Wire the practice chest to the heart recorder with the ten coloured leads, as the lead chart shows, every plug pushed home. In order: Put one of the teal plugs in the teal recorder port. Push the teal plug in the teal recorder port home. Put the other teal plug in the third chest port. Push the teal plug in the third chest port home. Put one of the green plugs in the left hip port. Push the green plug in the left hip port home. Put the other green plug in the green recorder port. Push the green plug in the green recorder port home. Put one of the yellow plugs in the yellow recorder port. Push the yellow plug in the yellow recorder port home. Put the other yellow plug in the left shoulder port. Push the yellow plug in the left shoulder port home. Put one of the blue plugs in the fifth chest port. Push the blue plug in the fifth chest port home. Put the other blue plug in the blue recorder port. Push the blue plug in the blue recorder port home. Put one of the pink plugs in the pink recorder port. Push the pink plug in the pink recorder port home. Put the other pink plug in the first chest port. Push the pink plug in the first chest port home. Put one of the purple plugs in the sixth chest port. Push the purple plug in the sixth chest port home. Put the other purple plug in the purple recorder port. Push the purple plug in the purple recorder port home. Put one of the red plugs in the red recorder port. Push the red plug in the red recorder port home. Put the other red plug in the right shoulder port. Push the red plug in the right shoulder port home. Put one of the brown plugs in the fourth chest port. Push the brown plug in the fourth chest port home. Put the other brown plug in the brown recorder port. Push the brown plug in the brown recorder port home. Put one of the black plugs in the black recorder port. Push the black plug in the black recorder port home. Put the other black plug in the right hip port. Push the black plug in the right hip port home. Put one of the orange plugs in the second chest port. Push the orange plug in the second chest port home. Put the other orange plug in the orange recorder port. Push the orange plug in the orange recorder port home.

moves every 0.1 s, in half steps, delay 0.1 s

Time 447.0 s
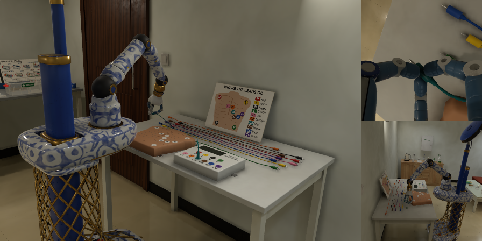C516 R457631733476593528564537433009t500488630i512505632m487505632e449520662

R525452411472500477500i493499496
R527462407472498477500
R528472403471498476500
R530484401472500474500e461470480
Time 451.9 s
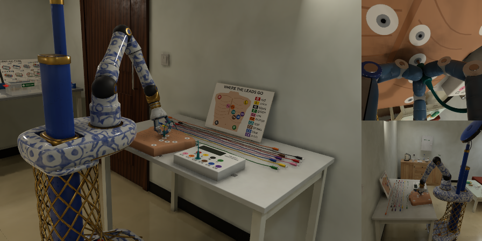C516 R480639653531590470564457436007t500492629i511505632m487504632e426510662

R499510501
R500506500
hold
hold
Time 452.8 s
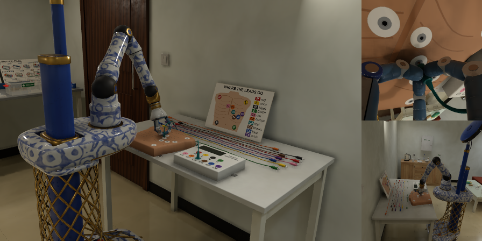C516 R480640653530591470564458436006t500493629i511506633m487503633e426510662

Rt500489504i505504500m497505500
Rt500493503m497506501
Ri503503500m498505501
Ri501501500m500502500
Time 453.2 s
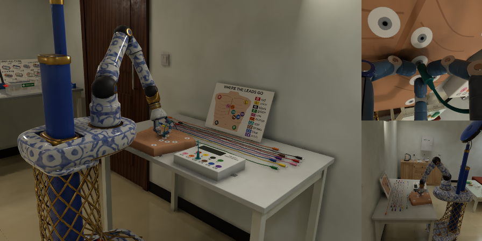C516 R479640653530591470564458436017t500483632i514508632m485507632e426510662

hold
R500498500i499499500
R500498500501500501500m500499500
R501498496511500511500
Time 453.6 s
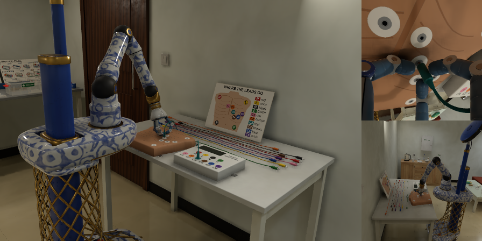C516 R479640653530591470565458436021t500482633i516509632m484510632e426510662

R503498494521500522500
R507498493526500527500
R506498494528500529500
R506498494528500529500
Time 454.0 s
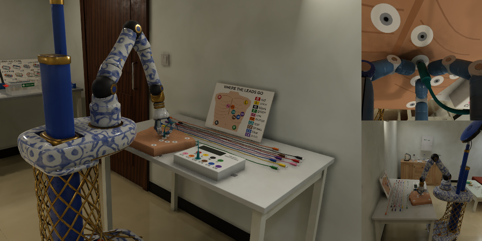C516 R480640652515598484569478431020t500482633i515509632m484509632e440504651

R506496494528500526500
R504496496520500517500
hold
hold
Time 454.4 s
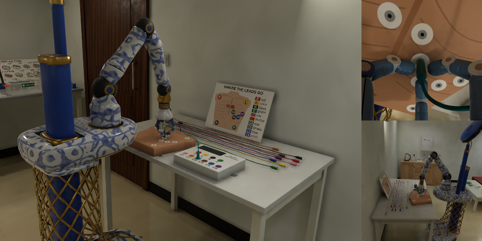C516 R480639652501600500571499430020t500482633i515508632m484509632e456501633

Rt500503499i498499500m502499500
R500500500t500505499i496498500m504498500
Ri496498500m504498500
Rt500504500i496498500m504498500
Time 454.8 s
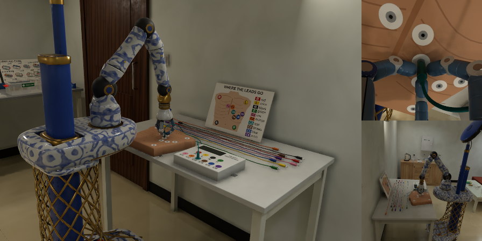C516 R480639652500600500571500430014t500485632i513507632m487508633e457501632

Rt500504500i499500500m504498500
Rt500499500i501500500m504498500
Rm502499500
Rt500506496i490494494m508495494
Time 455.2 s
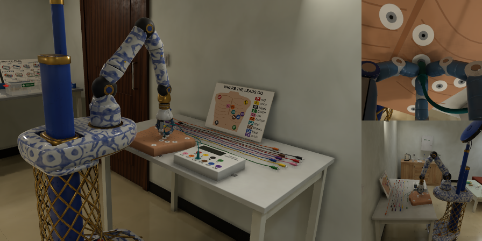C516 R480639652500600500571500430010t500487633i513507633m490506633e457501632

Rt500513492i483490487m514492487
Rt500512493i484491488m513493488
Rt500512492i484490487m515492487
Rt500513492i483490486
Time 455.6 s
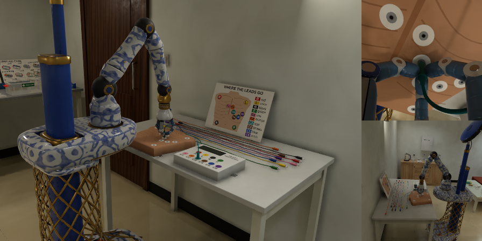C516 R480639652500600500571500430007t500488632i511507632m491505632e457501632

R501500499t500513491m516491486
R501504499i482489485
R501510499t500515489i480488482m518490483
R501514499t500516488i478487480m520489481
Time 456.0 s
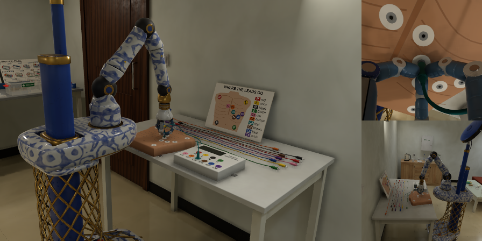C516 R480640652500600500571500430007t500488632i511507632m491505632e457501632

R501516499t500517487i478487479m521488480
R501518499
R501520499
hold
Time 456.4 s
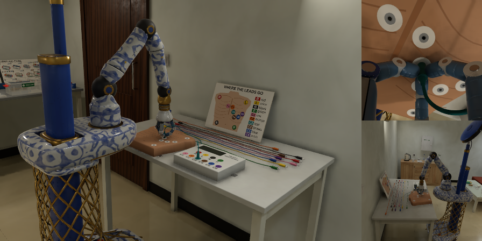C516 R480641653500600500571500430007t500488632i511507632m491505631e458502633

hold
R501514499
Rt500517488i478487480m520488481
R501510499t500511492i484490486m514492487
R501506499t500501498i496497496m502499497
Rt500493501i505502500m493504501
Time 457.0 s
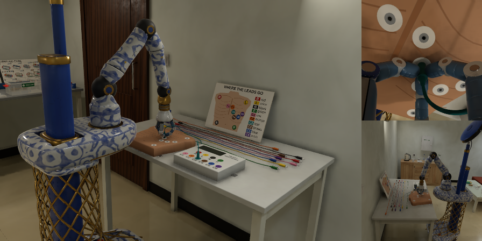C516 R480641653501600500571500430007t500488632i511507632m491505631e458503633

Rt500492501i507504501m491506501
Rt500492502i508505502m490506502
Rt500496501i505503501m495503501
Rt500499500i501501500m499501500
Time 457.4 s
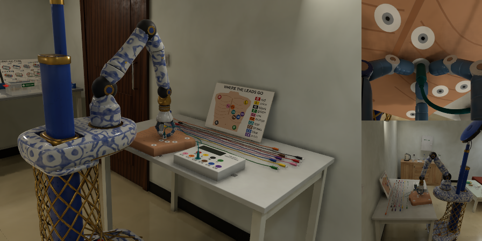C516 R480642652500600500571500430025t500479633i517510632m482510632e459503634

Rt500501500m501500500
R500496500i499499500
R499478499
R497456500e479472467
R494434506504500504500e471462447
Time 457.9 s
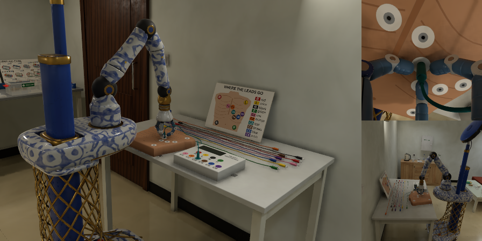C516 R480640652500600500571500430024t500480633i517510632m483510632e457502632

R491422517508500509500
R488428542511500511500
R486442569513500516500
R489462589515500519500
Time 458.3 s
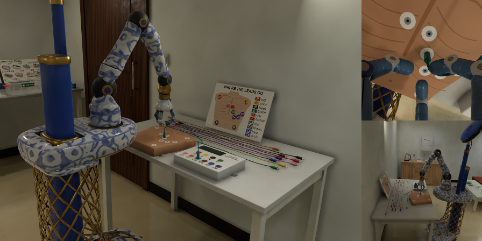C516 R478625657496600505571506430024t500480633i517510632m483510632e450494622

R492478597517500517500
R493490602517500517500
R491500603517500517500
R493510602518500516500
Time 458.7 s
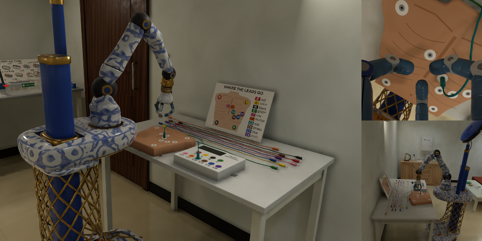C516 R475619677484597516569522431024t500480633i517510632m483510632e454497624

R493516602518500516500
R493526599517500514500e556556532
R490536596517500514500
R490546590518500516500
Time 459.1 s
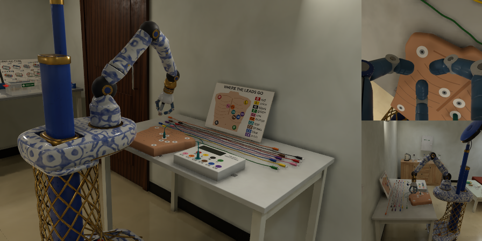C516 R474621696474593525566536434024t500480633i517510632m483510632e464506632

R490552585517500514500
R492548575515500513500
R491542562514500512500
R494532548511502509500
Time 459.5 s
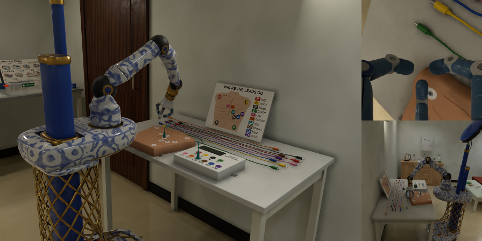C516 R471632717463586535561551440024t500480633i517510632m483510632e475522640

R495524535508502506500
R497514520
hold
hold
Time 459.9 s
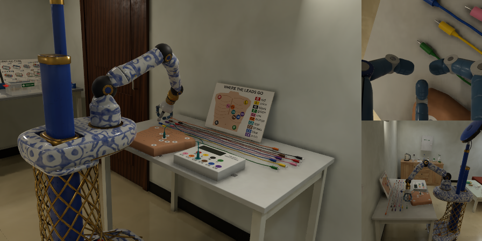C516 R470637725459582540558557442024t500480633i517510632m483510632e478530643

hold
R489520511
R478540524
R473554532
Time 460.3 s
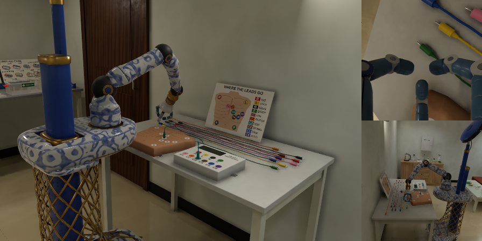C516 R469638726459582540558557442024t500480633i517510632m483510632e478532644

R470558532501500499500
R478546524
R490532510
R499524501
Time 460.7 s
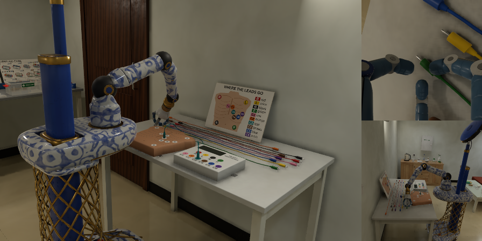C516 R464650733459582540559557443024t500480633i517510632m483510632e477541651

R500520500
hold
hold
R500506500m500501501
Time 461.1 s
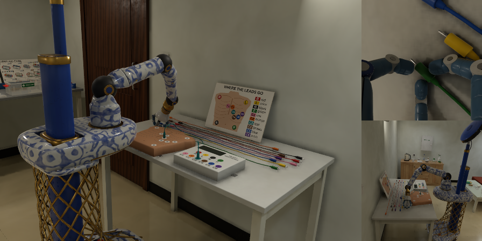C516 R463653733460582540559557443023t500480633i517509632m483509632e478544652

Ri500502501
Rt500503500i498500501m502501502
R500506500501498501500t500505500i496499500m504499501
R500506500501494501500t500505500i495499500
R501508501t500505500i495499500m505499500
R501510501t500499500i495499500m505499500
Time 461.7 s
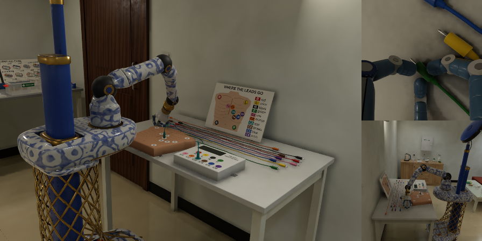C516 R464654733459582540559557443018t500484633i516507632m484507633e478544652

Ri500501500m505499500
R499508499t500501499i499500499m501501499
R497500500t500504498i496500498m503501498
R497488500i495500498
